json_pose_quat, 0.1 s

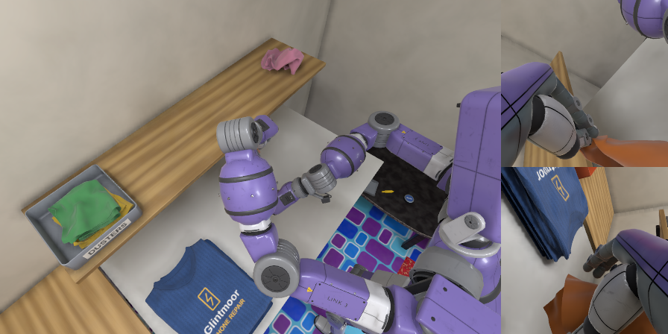R 523 108 1003, 64 -2 -77, 4 100 0, 88, tips 15 -5 124, 21 98 126, 4 98 125, -13 99 122. L 587 80 1242, 30 -10 -95, 4 99 -9, 0, tips 11 -43 122, 21 -46 124, 3 -52 128, -12 -47 122. Base. Camera 305 451 1826, 36 -42 -83, -76 -65 0
{"right": {"position": [0.523, 0.108, 1.003], "rotation": [0.339, 0.021, 0.941, -0.006], "gripper": 0.088, "thumb": [0.015, -0.005, 0.124], "index": [0.021, 0.098, 0.126], "middle": [0.004, 0.098, 0.125], "ring": [-0.013, 0.099, 0.122]}, "left": {"position": [0.587, 0.080, 1.242], "rotation": [0.154, 0.013, 0.987, -0.049], "gripper": 0.000, "thumb": [0.011, -0.043, 0.122], "index": [0.021, -0.046, 0.124], "middle": [0.003, -0.052, 0.128], "ring": [-0.012, -0.047, 0.122]}, "base": [0.000, 0.000, 0.000]}

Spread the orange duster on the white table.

{"right": {"position": [0.526, 0.108, 1.002], "rotation": [0.339, 0.021, 0.940, -0.006], "index": [0.021, 0.097, 0.126]}, "left": {"position": [0.587, 0.080, 1.243], "gripper": 0.001, "thumb": [0.021, -0.080, 0.099], "index": [0.017, -0.022, 0.110], "middle": [0.005, -0.035, 0.117], "ring": [-0.012, -0.048, 0.122]}}
